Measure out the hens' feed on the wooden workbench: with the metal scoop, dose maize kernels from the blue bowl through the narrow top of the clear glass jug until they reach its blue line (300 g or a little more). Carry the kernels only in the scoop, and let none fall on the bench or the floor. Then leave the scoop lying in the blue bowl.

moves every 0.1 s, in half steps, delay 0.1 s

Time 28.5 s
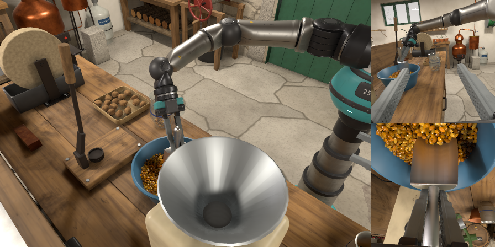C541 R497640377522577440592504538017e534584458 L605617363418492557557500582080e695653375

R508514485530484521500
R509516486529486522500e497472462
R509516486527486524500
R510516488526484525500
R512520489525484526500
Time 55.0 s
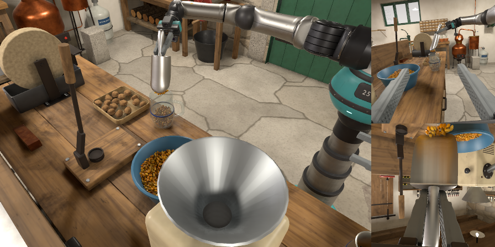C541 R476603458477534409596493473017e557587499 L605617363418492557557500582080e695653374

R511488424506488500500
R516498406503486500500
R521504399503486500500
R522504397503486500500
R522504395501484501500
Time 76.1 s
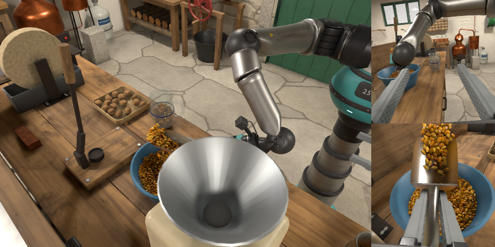C541 R507642372408538507515517597017e539577417 L605617363418492557557500582080e695652375

R503500500
R467478509
R490494504
R534522490
R537522487e512514472
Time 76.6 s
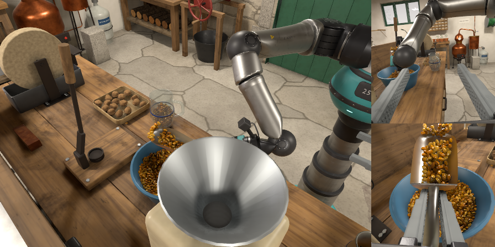C541 R508643373407537508515517597017e539579416 L605617364418492557557500582080e695652375

hold
R501500501
hold
hold
hold
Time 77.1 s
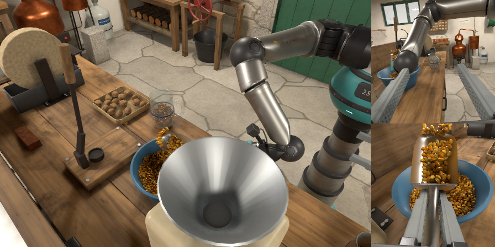C541 R513645371407536508515517597017e541581412 L605617363418492557557500582080e695653375

hold
hold
hold
hold
hold
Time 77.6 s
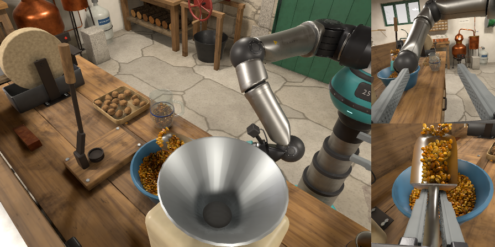C541 R513645371407536508515517597017e541581412 L605617363418492557557500582080e695653375

R500498500497500497500
R500496500497500491500
R500492500496502484500
R500492497494504476500
R499488496491504470500
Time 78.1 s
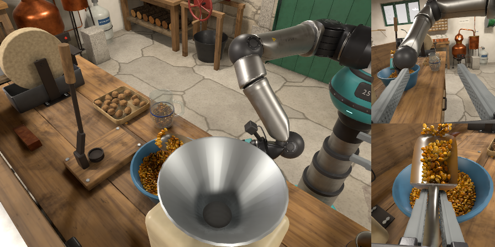C541 R513645371411545508518518597017e539577417 L605617363418492557557500582080e695653375

R496486498490504469500
R491486505491506470500
R490486515493510471500
R489486532494516479500
R485488552495522486500
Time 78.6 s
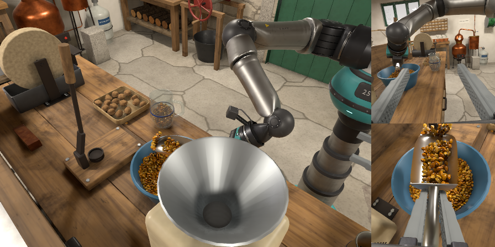C541 R511641373429570509530518594017e536573430 L605617363418492557557500582080e695653375

R482490572496528493500e493492545
R480492587500532497500e494492549
R478492594501534499500
R477494595501536499500
R474494598501536499500
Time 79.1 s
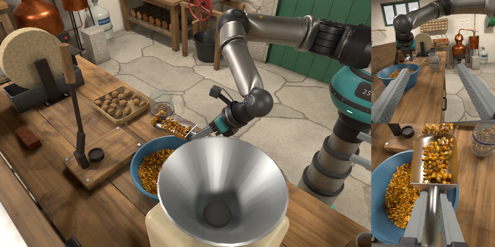C541 R505638394438574527557518580017e534572444 L605617363418492557557500582080e695653375

R471492598501536499500
R470492591499534499500
R469490578496532496500
R471488554490528493500e506496536
R473488530485526490500
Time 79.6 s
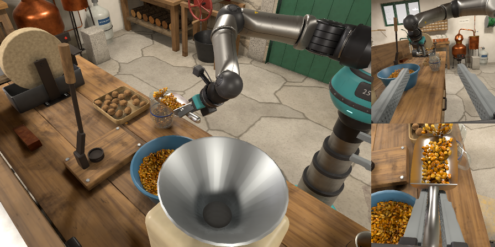C541 R497636419453577543580516557017e535574459 L605617363418492557557500582080e695652375

R476486509479522489500
R476484498475520488500
R477480499474518486500
R479478501472516488500
R480478505471514489500
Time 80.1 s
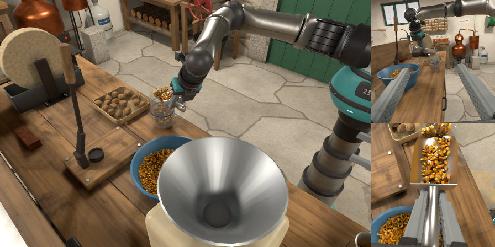C541 R490632420472591532592516536017e536573464 L605617363418492557557500582080e695652375

R481480509471512489500
R483480514471510489500
R482480516468510489500
R485482519469510490500
R485482522468508492500
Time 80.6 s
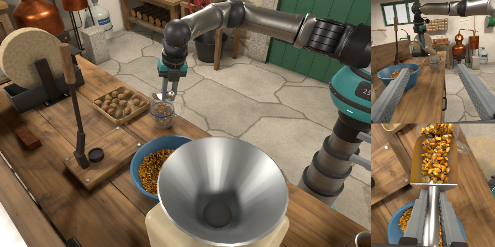C541 R485626424486599506597513520017e539574472 L605617363418492557557500582080e695652375

R487484521471508492500
R487486521471508492500
R489486521472508493500
R491486522473508495500
R489488521473508495500
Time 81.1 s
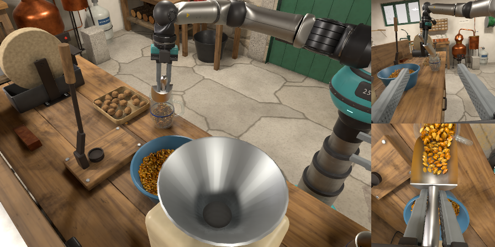C541 R481622429492598480599510511017e541577479 L605617363418492557557500582080e695652375

R491490519476506495500
R492490518479506495500
R494490520479508495500
R495490518479508498500
R494490520479506498500
